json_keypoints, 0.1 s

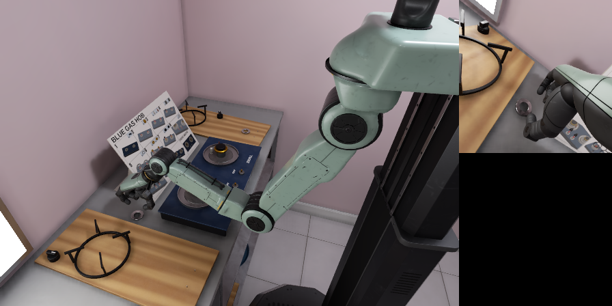R 690 -126 46, 2 0 -100, 98 -17 2, 33, tips 21 20 134, 21 92 134, 8 53 89, -13 49 80. Base. Camera 255 570 865, 11 -79 -61, -99 -15 1
{"arm": {"points": [688.0, -125.8, 165.6, 664.0, -121.0, 45.1, 716.6, -130.3, 46.1], "thumb": [20.8, 19.9, 133.5], "index": [20.9, 92.1, 134.3], "middle": [7.6, 52.8, 89.4], "ring": [-13.4, 48.5, 79.6]}, "base": [0.0, 0.0, 0.000]}

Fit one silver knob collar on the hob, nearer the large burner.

{"arm": {"points": [688.0, -124.7, 161.5, 664.1, -119.9, 41.1, 716.5, -129.2, 42.1], "thumb": [20.7, 19.9, 133.1], "index": [20.5, 92.2, 134.6], "middle": [7.6, 52.7, 89.4], "ring": [-13.4, 48.5, 79.4]}}
